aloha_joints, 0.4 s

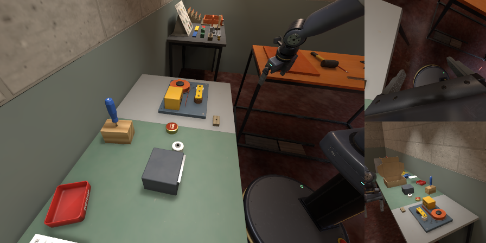R joints 61 30 100 -28 42 -145, 208 -413 176, -18 -31 -93, -95 -20 25, 110. Torso joints 541. Base. Camera 758 213 534, -14 -72 -68, -99 17 3
[1.064, 0.531, 1.750, -0.483, 0.727, -2.538, 1.00, 0.541, 0.000, 0.000, 0.000]

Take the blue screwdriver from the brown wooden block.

[1.064, 0.533, 1.748, -0.483, 0.728, -2.537, 1.00, 0.541, 0.074, -0.018, 0.000]
